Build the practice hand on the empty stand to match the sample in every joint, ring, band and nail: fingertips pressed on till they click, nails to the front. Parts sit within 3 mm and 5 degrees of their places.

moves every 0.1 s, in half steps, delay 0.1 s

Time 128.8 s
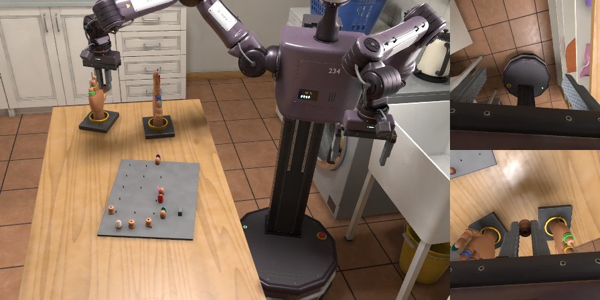C536 R409685578500600500402500518016e481608606 L593668468500600500401500510110e637602533

R454456592
R454460592
R458466587
R462474579
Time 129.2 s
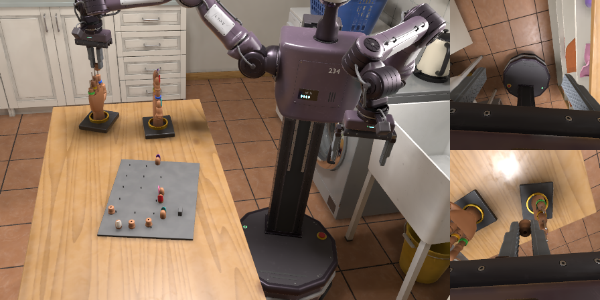C536 R398676598500600500402500518016e479609599 L593668468500600500401500510110e637602533

R472492560
R485508538
R496508519
hold
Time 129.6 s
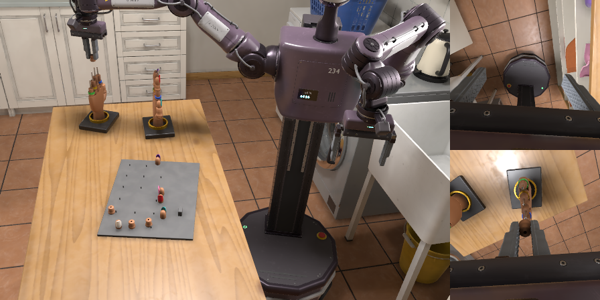C536 R392675609500600501402500518016e474614596 L593668468500600500401500510110e637602533

hold
hold
hold
R501500504
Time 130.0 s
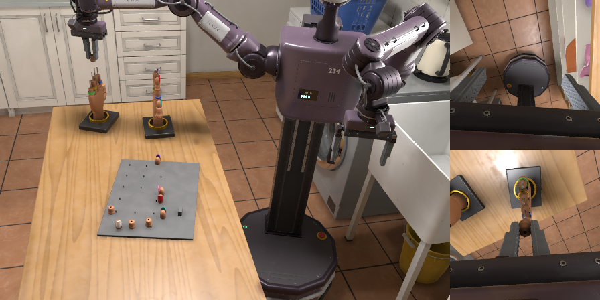C536 R393675609500600501402500518016e474614597 L593668468500600500401500510110e637602533

R501508504
R503520501
R504526500498500501500
R504522500
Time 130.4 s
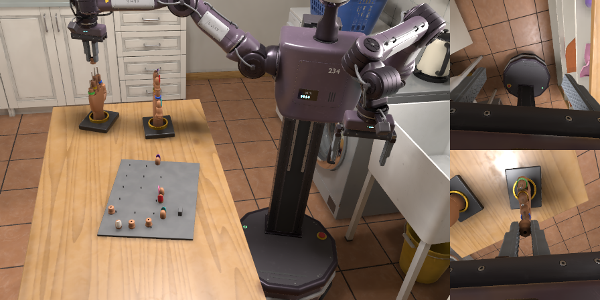C536 R392678609500600501402500518016e474615598 L593668468500600500401500510110e637602533

R503514501
R503508501
R503508501
R503508503
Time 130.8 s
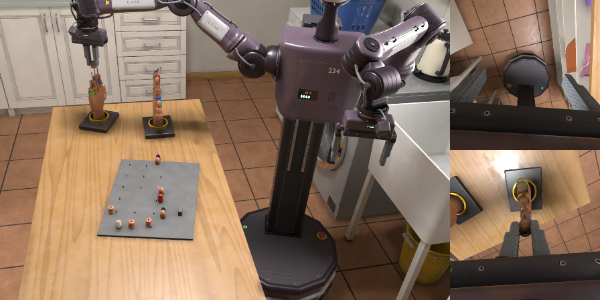C536 R392681609500600500402500518016e473616600 L593668468500600500401500510110e637602533

R503508503
hold
R503508501
hold
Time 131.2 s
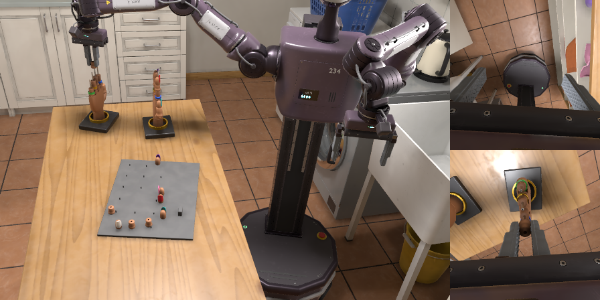C536 R392681609499600500402499518016e473616600 L593668468500600500401500510110e637602533

hold
R503500501
R503494501
R503494503
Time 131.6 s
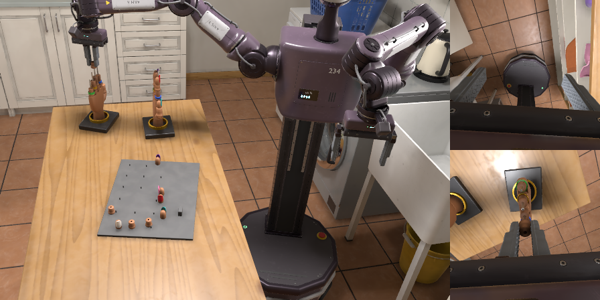C536 R392681609500600500402500518016e473616600 L593668468500600500401500510110e636602533

hold
hold
R505498502
R505502502
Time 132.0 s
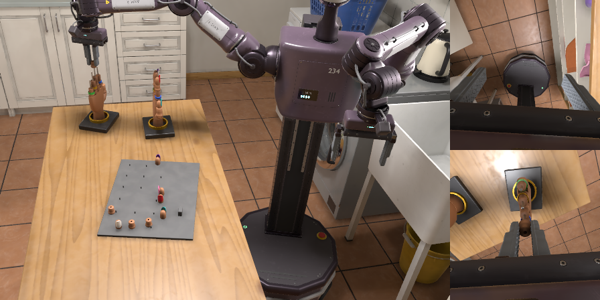C536 R392681609500600500402500518016e473616600 L593668468500600500401500510110e637602533

R503504501
R503506501
R503506501
hold
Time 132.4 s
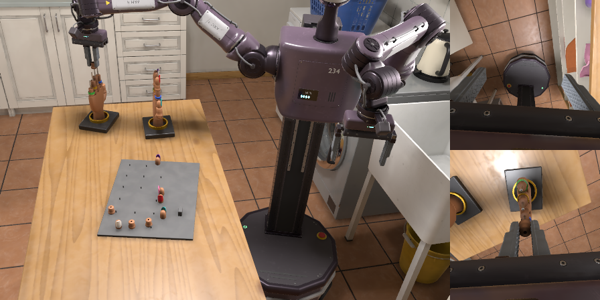C536 R393682609500600500402500518016e473616601 L593668468500600500401500510110e637602533

R503500503
hold
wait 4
R505498502
hold
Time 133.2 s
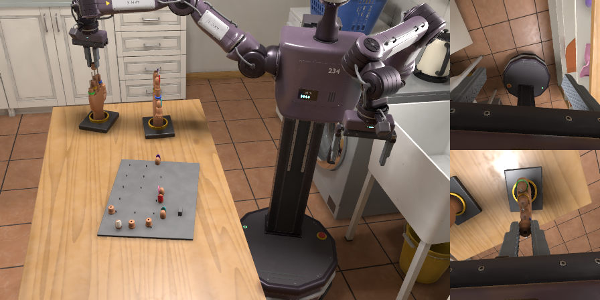C536 R392683609500600500402500518016e473616601 L593668468500600500401500510110e637602533

hold
hold
R503510501
R503522501
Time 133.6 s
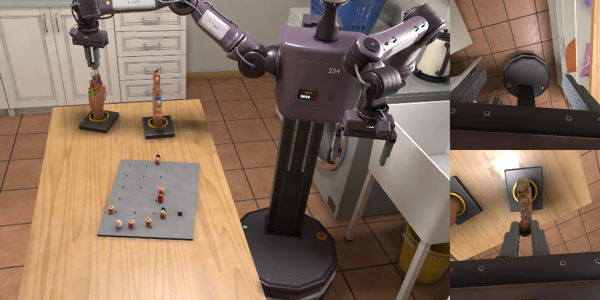C536 R393683609500600500402500518016e473616601 L593668468500600500401500510110e637602533

R503528503
R503526503
R505518502
R504510500
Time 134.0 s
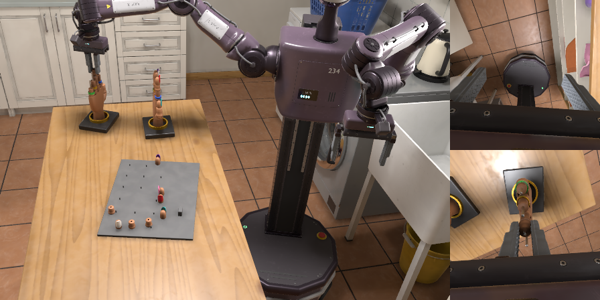C536 R393689609500600500402500518016e473618604 L593668468500600500401500510110e637602533

hold
hold
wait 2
R503500503
R503500503500500500512
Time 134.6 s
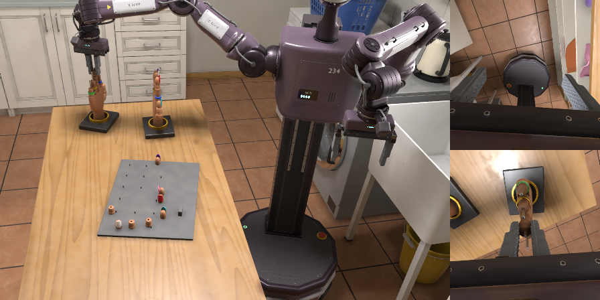C536 R393690609500600500402500518016e473618605 L593668468500600500401500510110e637602533

hold
hold
hold
hold
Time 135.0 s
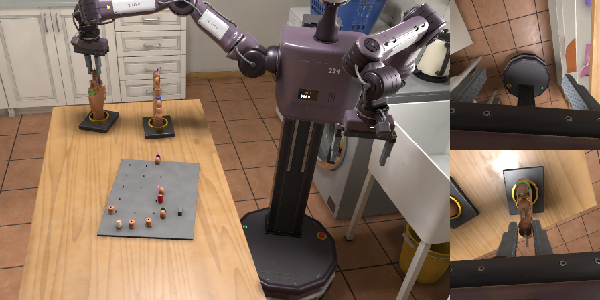C536 R393690609500600500402500518028e473618605 L593668468500600500401500510110e637602533

hold
R503486501
R503464501
R506442493
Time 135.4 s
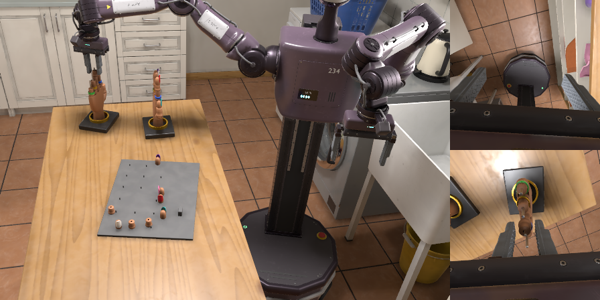C536 R393688609500600500402500518028e473618604 L593668468500600500401500510110e637602533

R511432479
R519448454
R527480425500502500500
R532510409
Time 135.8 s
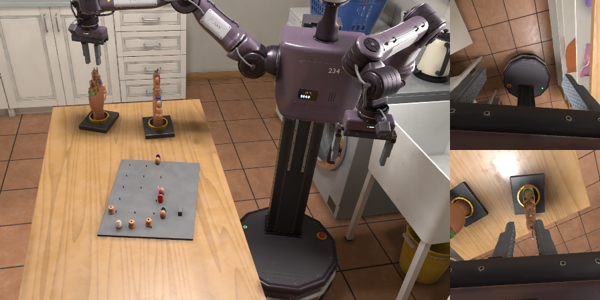C536 R396677598500600501402500519028e476612597 L593668468500600500401500510110e637602533

R532526404500502500500
R532534404498502501500
R533534406498502501500e496504501
R533534406500504500500e497502486
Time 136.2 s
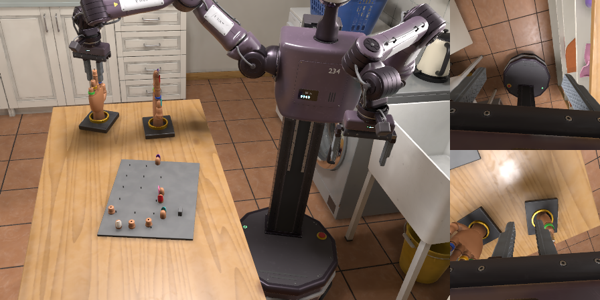C536 R401683579500600500402499520028e477611599 L593668468500600500401500510110e637602533

R535536405e494504479
R535540405497502499500e489512476
R532542409497504499500
R530542411
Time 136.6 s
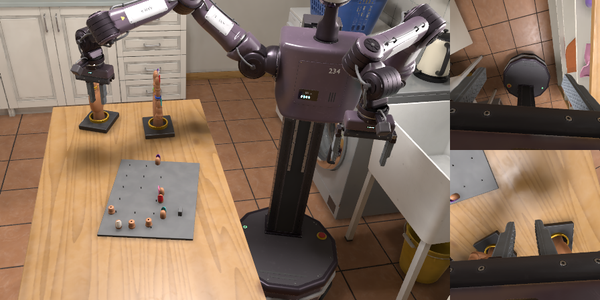C536 R408692558500600500403500522028e476612596 L593669468500600500401500510110e637602533

R530544409498502501500
R530544411498504501500
R530544411
R532546411498502501500
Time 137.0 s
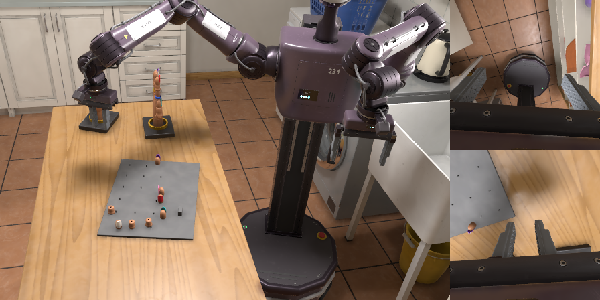C536 R414702537500600500403500525028e472617589 L593668468500600500401500510110e637602533

R531548413498502501500
R528548417498502501500
R525550426500502500500
R520546445500502500500
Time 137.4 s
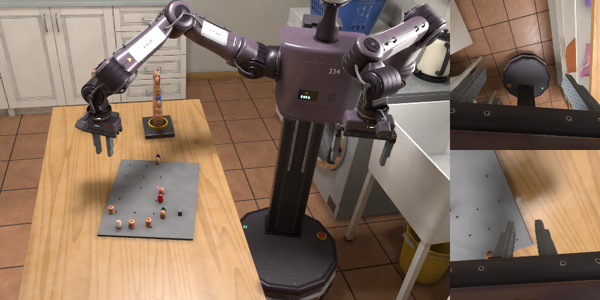C536 R420713518500600500404500527028e470623576 L593668468500600500401500510110e637602533

R514538469498502501500
R506522487
R504508499
hold
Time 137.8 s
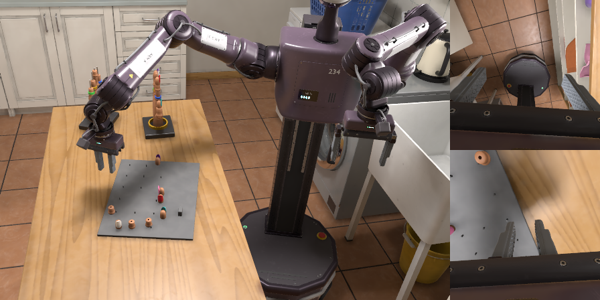C536 R422721511500600500404500528028e470628569 L593668468500600500401500510110e637602533

hold
hold
B503499505
B512497518
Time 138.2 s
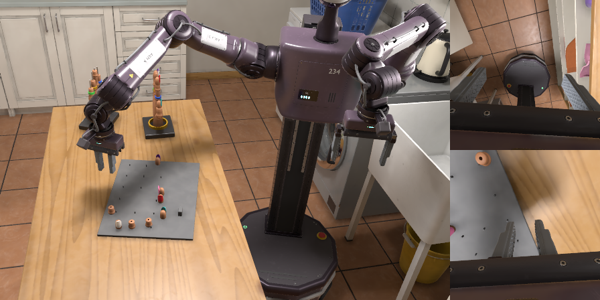C536 R422721511500600500404500528028e470628569 L593668468500600500400500510110e637602533

R503498501 B521495531
B525494537
B521495530
B510498514
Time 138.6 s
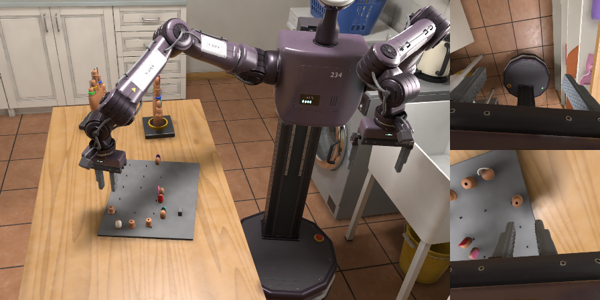C536 R428721486500600500402500519028e470628551 L602669459500600501400500501110e639603529

hold
hold
hold
hold
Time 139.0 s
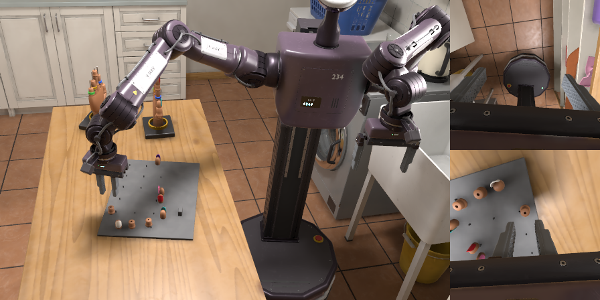C536 R429720485500600499402500518028e470627548 L604667461500600499400500500110e642602529

hold
hold
hold
hold
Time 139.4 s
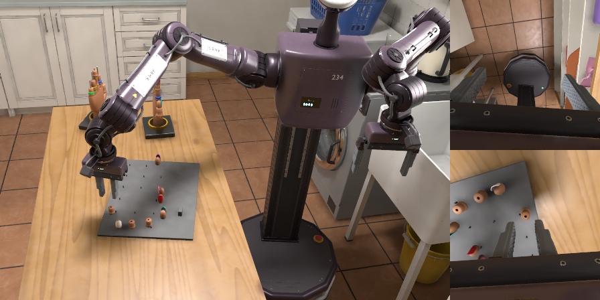C536 R429721483500600500402500517028e471628546 L604669458500600501400500500110e640602528

hold
R501510504
R501526502
R501528502
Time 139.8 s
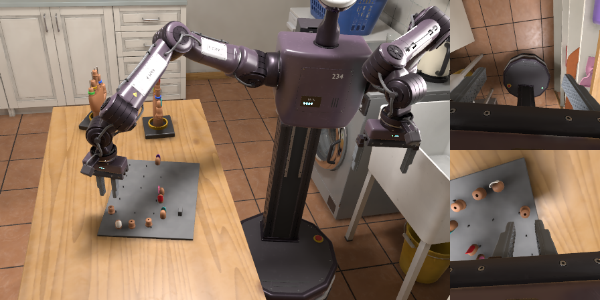C536 R429723484500600500402500517028e471628547 L604668459500600500400500500110e641602528

R501520504
R502508506
hold
R503496503
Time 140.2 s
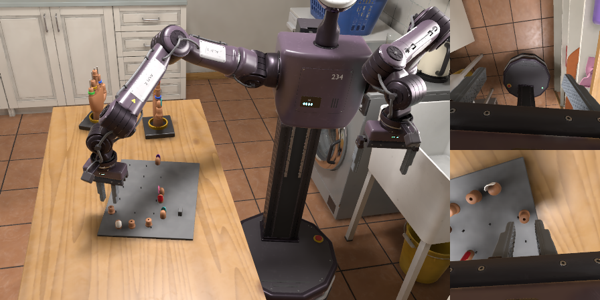C536 R429727484500600500402500517028e470630546 L604668459500600500400500500110e641602528

hold
hold
hold
hold
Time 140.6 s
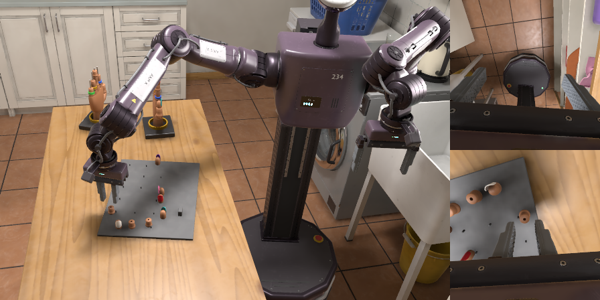C536 R429727484500600500402500517028e470631546 L604668459500600500400500500110e641602528

R501496502
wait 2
R503498503
hold
R503506503
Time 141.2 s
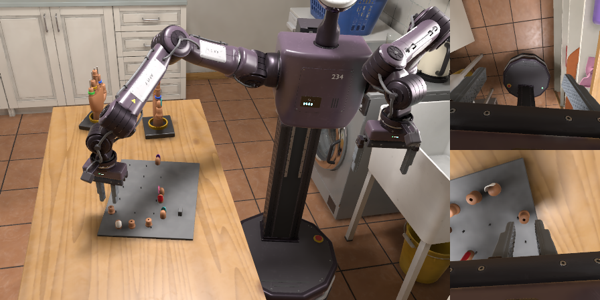C536 R429727484500600500402500517028e470631546 L604668459500600500400500500110e641602528

R506524504
R506536504
R503538503
R501530504
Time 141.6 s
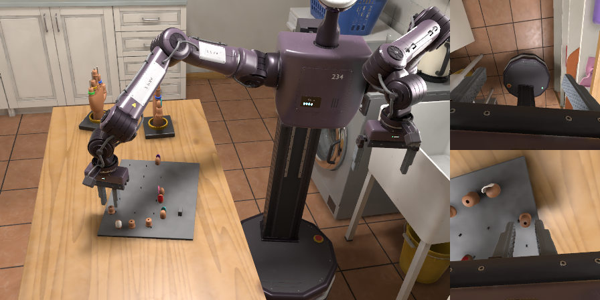C536 R430733484500600500402500517028e469634545 L604668459500600500400500500110e641602528

R503518503
R503506503
hold
hold
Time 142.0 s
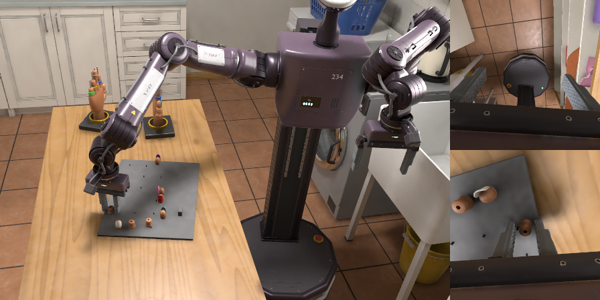C536 R429737484500600500402500517028e468635545 L604668459500600500400500500110e641602528

R501498502500500500472
hold
hold
R503496503
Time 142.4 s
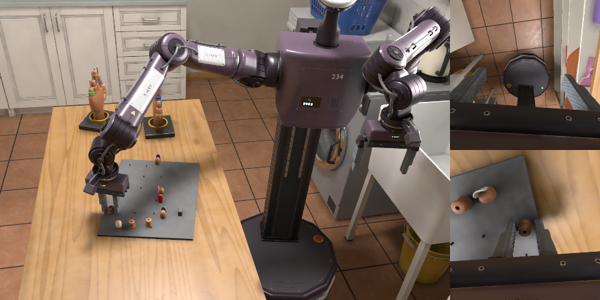C536 R429737484500600500402500517028e468635544 L604668459500600500400500500110e641602528

hold
hold
hold
hold
R499474509
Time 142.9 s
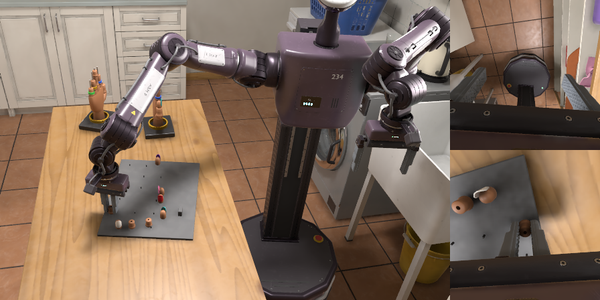C536 R429737484500600500402500517016e468635544 L604668459500600500400500500110e641602528

R496450519
R484434542
R471432571
R466436586
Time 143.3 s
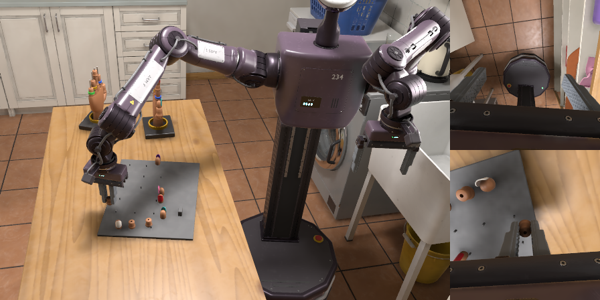C536 R427728488500600500402500517016e468631550 L604668459500600500400500500110e641602528

R464442591
R463446593e501474553
R465448595e507470551
R468446596e510472548
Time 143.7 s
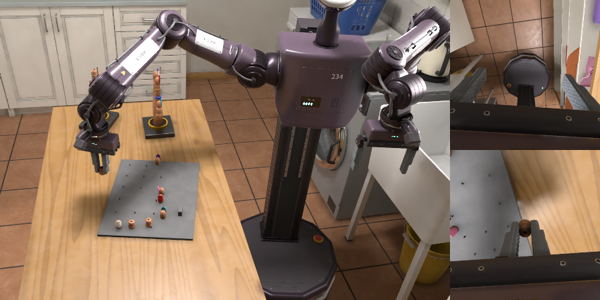C536 R419716507500600499402500518016e466626565 L604668459500600500400500500110e641602528

R468446596e514472542
R468446596
R468448596
R469450598
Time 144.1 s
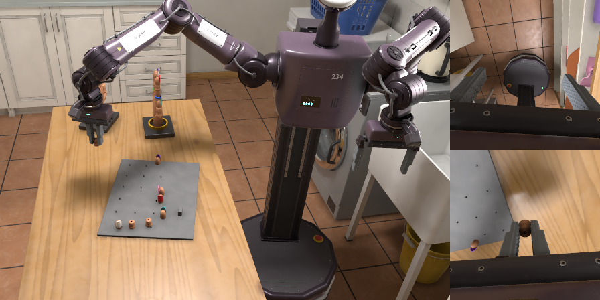C536 R411704528500600500402500518016e469619577 L604668459500600500400500500110e641602528

R471452597
R472454596
R473454598
R474456600
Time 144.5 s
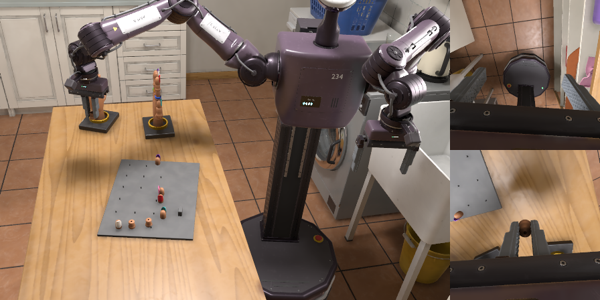C536 R404694549500600500402500518016e473614584 L604668459500600500400500500110e641602528

R475456602
R476458601
R476458601
R479458602
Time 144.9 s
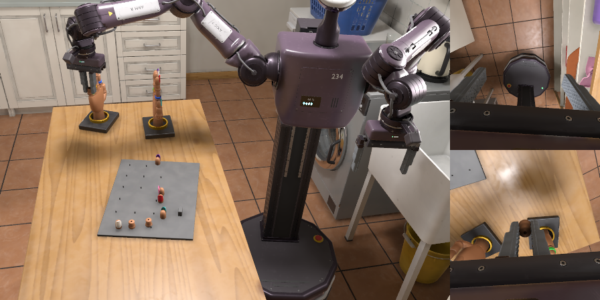C536 R398684571500600500402500518016e476611586 L604668459500600500400500500110e641602528

R481460601
R482466599500500500500
R486476591
R490494568
